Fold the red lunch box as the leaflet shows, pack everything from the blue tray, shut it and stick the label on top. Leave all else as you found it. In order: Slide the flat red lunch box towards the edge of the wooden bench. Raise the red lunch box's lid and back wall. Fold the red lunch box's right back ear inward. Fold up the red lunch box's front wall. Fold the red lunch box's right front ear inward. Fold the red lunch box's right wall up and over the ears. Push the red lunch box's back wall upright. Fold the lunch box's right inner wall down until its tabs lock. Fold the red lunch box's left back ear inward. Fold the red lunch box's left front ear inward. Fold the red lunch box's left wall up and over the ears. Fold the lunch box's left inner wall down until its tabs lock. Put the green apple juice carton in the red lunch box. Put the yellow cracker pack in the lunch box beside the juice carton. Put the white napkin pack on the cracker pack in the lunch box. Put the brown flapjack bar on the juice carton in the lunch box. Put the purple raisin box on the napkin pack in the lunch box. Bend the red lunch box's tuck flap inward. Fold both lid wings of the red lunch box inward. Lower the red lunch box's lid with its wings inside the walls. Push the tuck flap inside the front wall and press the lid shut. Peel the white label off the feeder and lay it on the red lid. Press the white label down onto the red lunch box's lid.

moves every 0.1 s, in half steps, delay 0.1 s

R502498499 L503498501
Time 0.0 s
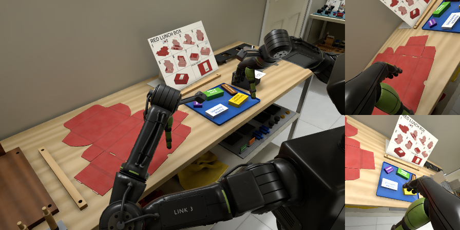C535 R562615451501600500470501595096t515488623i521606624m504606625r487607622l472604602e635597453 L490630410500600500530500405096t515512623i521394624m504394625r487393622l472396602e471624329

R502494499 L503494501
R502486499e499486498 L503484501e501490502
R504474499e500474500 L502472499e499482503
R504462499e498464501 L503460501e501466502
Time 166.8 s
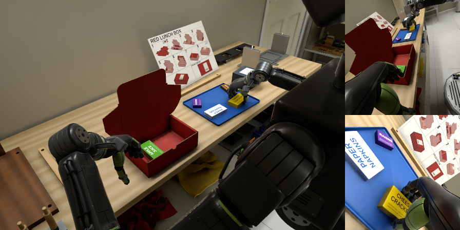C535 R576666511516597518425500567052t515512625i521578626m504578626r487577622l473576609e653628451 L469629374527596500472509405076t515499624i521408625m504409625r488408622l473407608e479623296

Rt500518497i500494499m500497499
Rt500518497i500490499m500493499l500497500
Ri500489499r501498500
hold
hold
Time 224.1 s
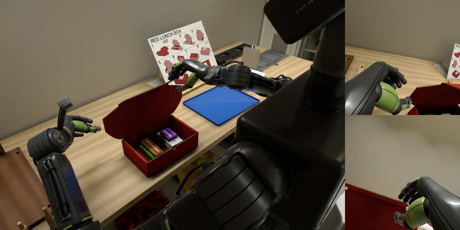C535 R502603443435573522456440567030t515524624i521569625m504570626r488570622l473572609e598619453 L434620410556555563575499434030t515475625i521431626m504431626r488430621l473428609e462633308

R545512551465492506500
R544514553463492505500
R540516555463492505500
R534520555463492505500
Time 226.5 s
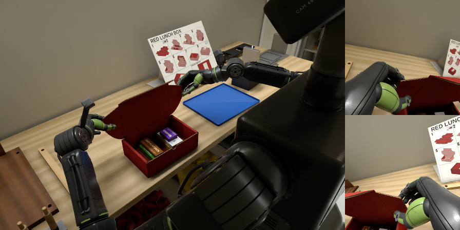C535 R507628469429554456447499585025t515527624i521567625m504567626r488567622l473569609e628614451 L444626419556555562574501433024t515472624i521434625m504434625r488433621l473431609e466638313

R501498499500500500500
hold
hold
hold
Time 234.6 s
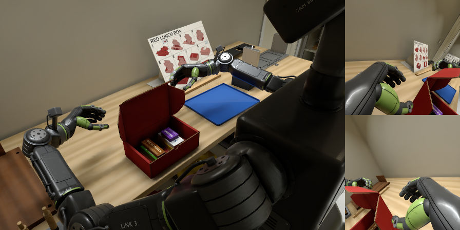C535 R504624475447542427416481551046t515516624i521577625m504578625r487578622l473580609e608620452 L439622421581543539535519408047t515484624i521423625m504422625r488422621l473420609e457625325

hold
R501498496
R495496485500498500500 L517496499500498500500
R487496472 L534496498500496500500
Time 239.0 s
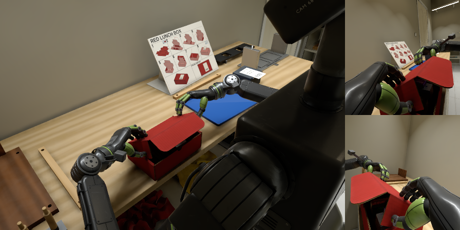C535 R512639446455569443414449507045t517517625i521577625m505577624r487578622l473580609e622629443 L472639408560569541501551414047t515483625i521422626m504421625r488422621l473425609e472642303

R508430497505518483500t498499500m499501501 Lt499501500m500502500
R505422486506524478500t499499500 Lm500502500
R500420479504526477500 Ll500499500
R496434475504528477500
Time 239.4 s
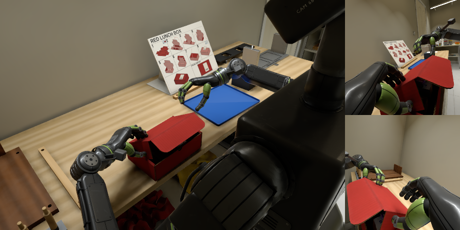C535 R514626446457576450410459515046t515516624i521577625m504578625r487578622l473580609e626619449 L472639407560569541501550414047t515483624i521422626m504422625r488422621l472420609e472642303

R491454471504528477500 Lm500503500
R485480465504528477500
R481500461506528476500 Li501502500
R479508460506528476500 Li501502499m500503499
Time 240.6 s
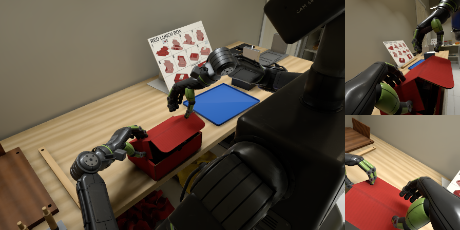C535 R503622425484597481426501567046t515516624i521577625m504578625r487578622l473580609e586609457 L472639408560569541501551414047t515484625i521423625m504422625r488422621l472420609e472642303

R494524489 Lm501504499
R500528497500502497500 L503500500499500501500
R503526500
R503516500
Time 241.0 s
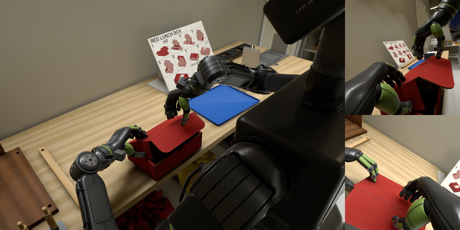C535 R501627422490598485432504573046t515516624i521577625m504578625r487578622l473580609e579609454 L472639407560569541500551414046t515484625i521423626m504423625r488422621l472420609e472642303

hold
Lm500503499
Li500501499
Lm499503500
hold
R503498500
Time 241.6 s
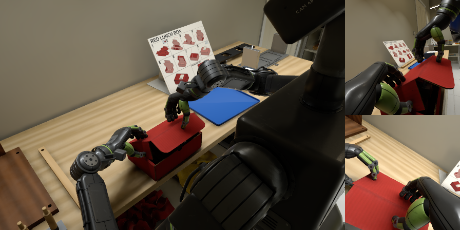C535 R501629422490598485432505573046t515516624i521577625m504578625r487578622l473580609e579611454 L472639407559569541500550414046t515484625i521423625m504423625r488422621l472420609e472642303

R504498501
hold
hold
hold
L486486504499504504500t500512500i500488501m500489500r500488500l500489499
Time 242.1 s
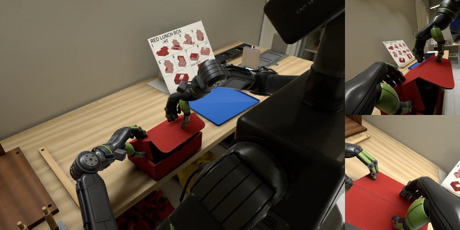C535 R501629422490598485432505573046t515516624i521577625m504578625r487578622l473580609e580611454 L472639407559569541500550414046t515484625i521423625m504423625r488422621l472420609e472642303

L469472510498508509500t500517500i500479500m500484500r500483500l500485498
L465474530495512517500m500481500
L472486550491518525500i500493499m500491499l500495498
L478490558492522527500m500497500l500498499
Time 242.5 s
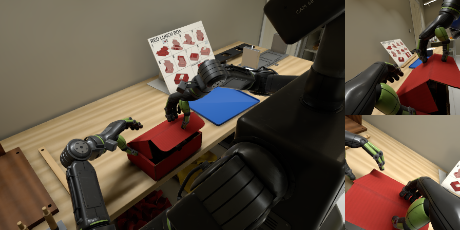C535 R501629422490598485432505573047t515516624i521577625m504578625r487578622l473580609e580611454 L465636413554577532486546412081t515500625i521404625m504405625r488406622l472405607e464636314

L478490558493522529500i500502500m500501500
L479492556493522529500l501500500
Rt499501500 L482494553492522530500l500501500
L493504550492520530500
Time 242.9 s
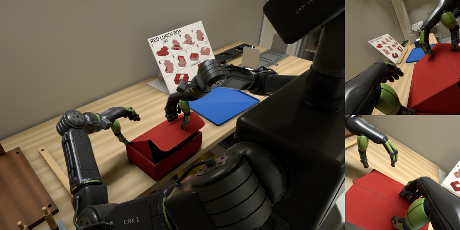C535 R501629422490598485432505573047t515516624i521577625m504578625r487578622l473580609e580611454 L460635424543588521465537414081t515501625i521405625m504406625r488405621l473405607e459628328

L505514548495520530500
Rt499501500 L518524546493522529500l500501501
L526528542493522529500
Rt499501500 L532532542493522529500
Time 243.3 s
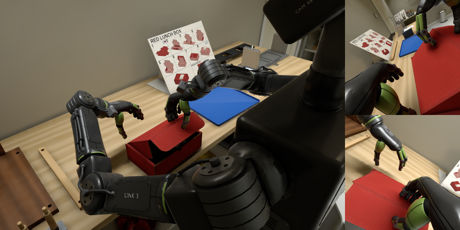C535 R501629422490598485432505573047t515516624i521577625m504578625r487578622l473580609e580611454 L461641435523597508443520421081t515501625i521405625m504406625r488405621l472406607e460617346

L533534541493522529500l500499499
L533536538493520529500
L530536532494518527500
L524530516498512517500
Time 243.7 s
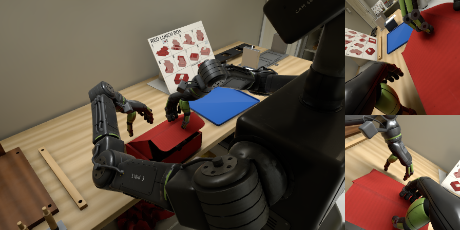C535 R501629423490598485432505573046t515516624i521577625m504578625r487578622l473580609e580611454 L467649443503600501429502430081t515501625i521405625m504406625r488405621l473408608e465613358

L517522499499506507500
L512520489
L509518487
L507510490
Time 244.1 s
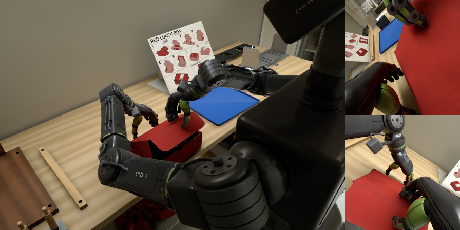C535 R501629423490598485432505573046t514516624i521577625m504578625r487578622l473580609e580611454 L470655443500600500427500432081t515501625i521405625m504406625r488405621l473408608e466616357

hold
hold
R508506491506498505500t501501500 L503498494500498500500
R515512484510498509500 L502498489500496500500
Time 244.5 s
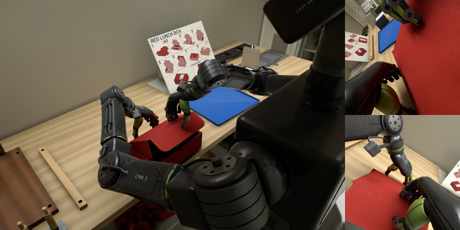C535 R502630422489598486431502573046t514517624i521577625m504578625r487578622l473580609e580611454 L470655442500600500427500431080t515501625i521406625m504406625r488405621l473408608e466617356

R515514481513496512500 L504498487
R511514485515496513500 L502498489500498500500i501501501
R503512494518498519500
R496510502521500522500e518508500 L501498496
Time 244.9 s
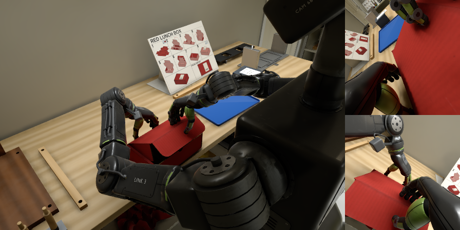C535 R503633420478598497430487570046t515517624i521577625m504578626r487578622l473580609e584614454 L470655440500600500429500430081t515501625i520404625m504406625r488405621l473408608e465618354

R490510508518500519500t500500501
R485512514515500513500 Li502502500
R482514517510500509500
R483514519t500504500 Li502502500
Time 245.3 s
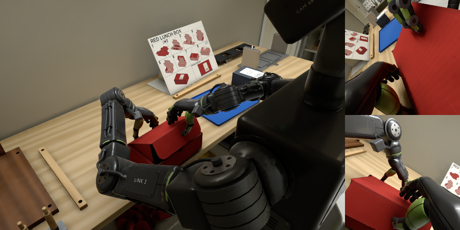C535 R500635423468594507432472568051t515512625i521577625m504578626r487578622l473580609e587616454 L470655440500600500429500429081t515501625i520405625m504406625r488405621l473408608e465618354

R481512521497502497500t500506499
R480510520493502493500t500508499
R485506514t499510499
Rt499511499
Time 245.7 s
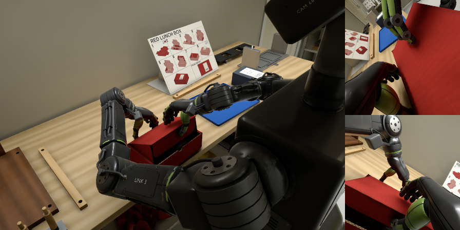C535 R497637426471596504432476569051t515512625i521577625m504578626r487578622l473580609e587616454 L470655440500600500429500429080t515501625i520406625m504406625r488405621l473408608e465618354

Rt499511499 Li502502501
Rt500507499i500498500m500498499r500494500l500494500
Rt501511499i500494500m500495499
Rt501512499i500493500m500494499r500497500 Li503502500
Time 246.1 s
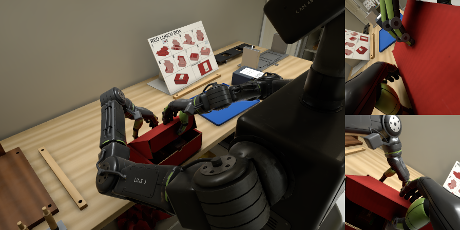C535 R497637426471595504432476569047t515515624i521576625m504578625r487576622l473577609e587616454 L470655440500600500429500429080t515501625i521406626m504406625r488405621l473408608e465618354

Rt500510499i500496499m500496499
R500500500i500497499m500496499l500497500
Rt500504500i500499500m500497500
Rt500503500i500500501
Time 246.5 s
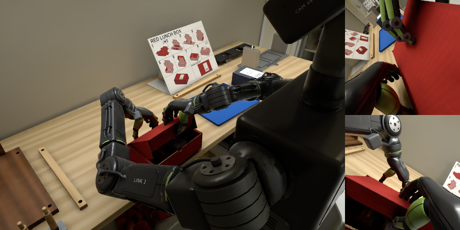C535 R497637426470595505432475569042t516518624i521572625m504576625r487575622l473572609e587616454 L470655440500600500429500429080t515501625i522406625m504406625r488405621l473408608e465618354

R500500500499500499500t499502500 Li501501500
R503506497500500500500t499502500i500501500m500498500
R507514490504500504500 Li501500500
R509520487507500507500t500502499m500499500
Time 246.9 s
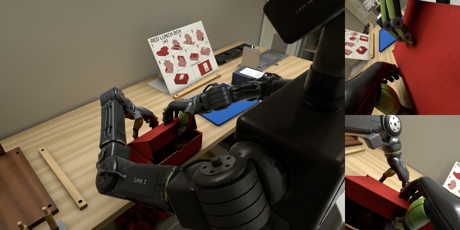C535 R497638426469595506432473568045t515515625i521573625m504576625r487575622l473572609e588617453 L470655440500600500429500429080t515501625i521407625m504406625r488405621l473408608e465618354

R509524484507500507500m500498500
R510524482506500505500r500499500
R512524484506500505500r500499500 Li501500500
R511524485501498501500t500505500r500499500e511508497
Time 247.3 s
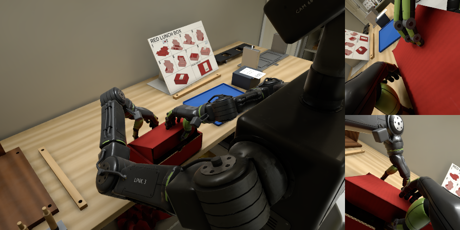C535 R499642424464592513434465567050t515512624i521574625m504579626r487577622l473572609e590621452 L470655440500600500429500430080t515501625i522406625m504406625r488405621l473408608e465618354

R509524487493498493500t500507500 Li501499500
R507518490490500493500t500509500i500498500m500494499
Rt501512499i500497499m500492499
Rr500498499 Li500500501
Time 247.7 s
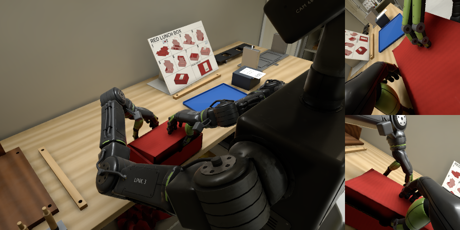C535 R501645422465593510433468567050t515512625i521573625m503581626r487579622l473572609e591621451 L470655440500600500429500430080t515501625i522406625m504406625r488405621l473408608e465618354

R501504496497500497500t501512499
Ri500499500
R505504491500500500500r500499500
R513500482503500503500 Li500501500
R520498475506500505500 Li500501499
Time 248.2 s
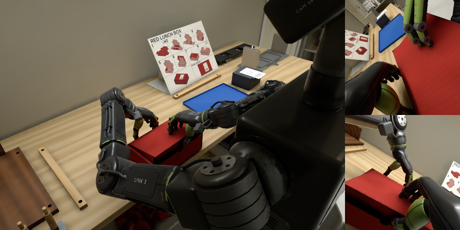C535 R501645421465593511433467567048t515515624i521572625m503581626r487578622l473572609e591621451 L470655440500600500429500430081t515501625i521405626m504406625r488405621l473408608e465618354

R521498473507502507500t501507499i500499500
R520502475503502505500t500503500i500501500m501493499
R517506478t500498500
R515514484497500497500t499494501i500506501m500501500r500501500l500508500e501504496 Li500499500
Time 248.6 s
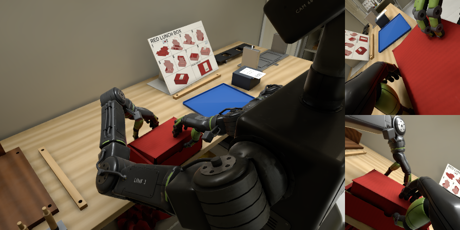C535 R506645416460590515436461566039t515521624i521572625m504577626r487577622l473572609e592625449 L470655440500600500429500430080t515501625i521407625m504406625r488405621l473408608e465618354

R509518487m500501499
R505520491
R505520494t500499500i500501500m500498499
R504518496m500496500
